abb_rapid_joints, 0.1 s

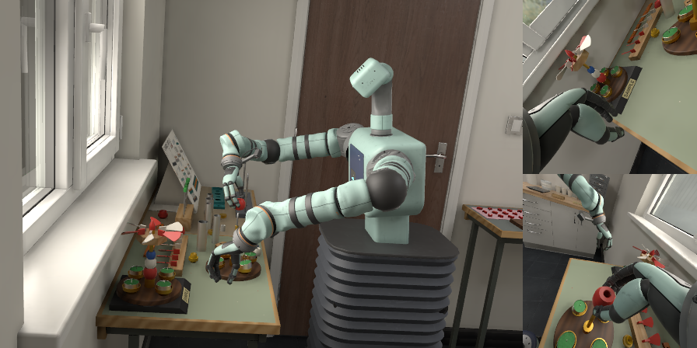R joints 74 33 -51 91 113 -77 33, 464 57 214, -37 19 -91, 48 88 -1, 29, tips 13 16 104, 20 58 105, 5 58 106. L joints 61 92 -74 105 97 -33 13, 499 378 113, 0 0 -100, -91 42 0, 19, tips 13 -24 105, 20 -55 105, 5 -55 105. Torso joints 240. Base. Camera 532 1634 689, -8 -97 -23, -99 6 9
T_ROB_R: MoveAbsJ [74.5,33.4,-51.4,91.2,113.4,-77.0,33.4], vmax, fine, tool0;
T_ROB_R: g_MoveTo 29.2;
T_ROB_R: Set_thumb [13.1,16.0,104.2];
T_ROB_R: Set_index [19.9,57.5,105.0];
T_ROB_R: Set_middle [5.2,58.1,105.6];
T_ROB_L: MoveAbsJ [61.1,91.9,-74.3,104.6,96.7,-32.8,12.8], vmax, fine, tool0;
T_ROB_L: g_MoveTo 18.8;
T_ROB_L: Set_thumb [12.8,-23.8,104.8];
T_ROB_L: Set_index [19.8,-55.3,105.4];
T_ROB_L: Set_middle [5.5,-54.9,105.2];
Set_torso [239.9];
Set_base [0.0,0.0,0.0];

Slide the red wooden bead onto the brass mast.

T_ROB_R: MoveAbsJ [74.2,32.0,-51.7,90.1,111.8,-76.0,32.9], vmax, fine, tool0;
T_ROB_R: g_MoveTo 14.6;
T_ROB_R: Set_thumb [13.7,29.1,101.5];
T_ROB_R: Set_index [19.1,51.7,103.6];
T_ROB_R: Set_middle [5.2,51.0,102.6];
T_ROB_L: MoveAbsJ [61.1,91.9,-74.3,104.7,96.6,-32.8,12.9], vmax, fine, tool0;
T_ROB_L: g_MoveTo 18.9;
T_ROB_L: Set_thumb [13.0,-23.7,104.8];
T_ROB_L: Set_index [19.8,-55.5,105.6];
T_ROB_L: Set_middle [5.5,-55.1,105.5];
